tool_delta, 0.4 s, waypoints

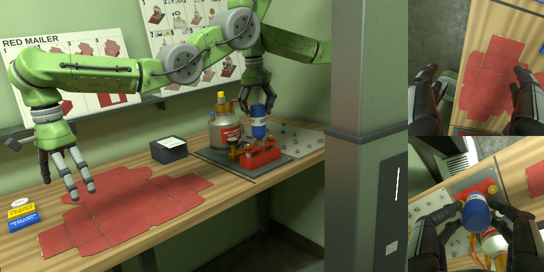R 153 265 1010, 0 100 -1, -98 0 -19, 45, tips 18 -31 146, 18 30 146, -18 30 146, -18 -30 146. L -345 279 618, 0 100 0, -74 0 68, 126, tips 18 74 147, 18 -74 147, -18 -74 147, -18 74 147. Base. Camera 458, -4 31 95, 99 12 0

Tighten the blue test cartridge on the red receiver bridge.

R493494463500500488525t500487500i500513500m500513500r500487500 L500500500 B500500500
